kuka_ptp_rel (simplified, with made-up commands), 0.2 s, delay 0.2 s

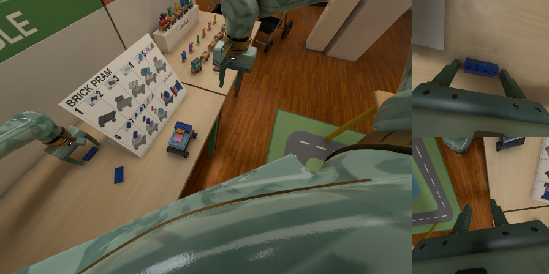R joints 126 47 -124 112 -100 86 -107, 440 -239 230, 0 0 -100, 66 75 0, 39. L joints 74 50 -92 79 103 -82 99, 507 352 17, -1 0 -100, -71 70 1, 86. Torso joints 357. Base. Camera 120 -24 555, 44 -18 -88, -38 -93 0

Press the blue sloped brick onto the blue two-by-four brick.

L: PTP_REL {A1 0.11, A2 0.10, A3 -0.19, A4 0.49, A5 -0.52, A6 -0.12, A7 0.64}
L: GRIP(45.9)
